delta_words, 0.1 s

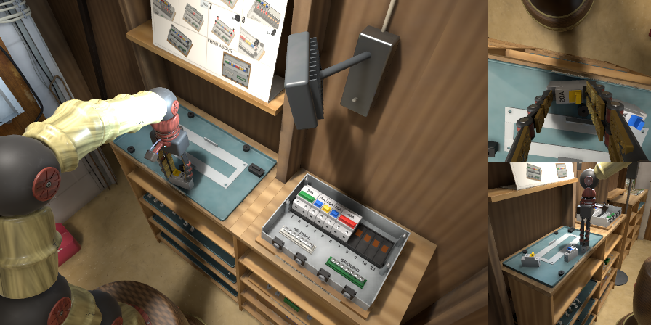R -211 849 624, 0 100 0, -91 0 42, 55. Base. Camera 919, -1 79 61, 100 1 0

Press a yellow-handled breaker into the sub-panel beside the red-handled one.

R right 0 tipaway 0 close 22 B500500500
